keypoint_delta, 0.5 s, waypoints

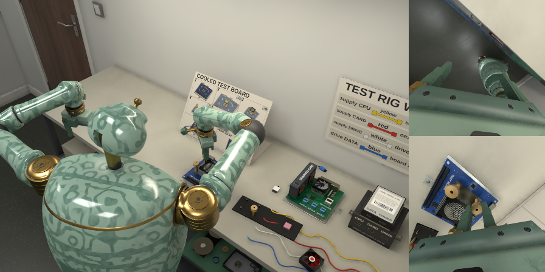R -11 1050 1124, 0 100 0, -21 0 98, 22. L -496 918 1103, 0 100 0, 96 0 -27, 110. Base. Camera 1981, -1 64 77, 100 2 0

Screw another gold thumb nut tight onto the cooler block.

R501499500503501488498501512 L500500499500500502500499501 B500500500
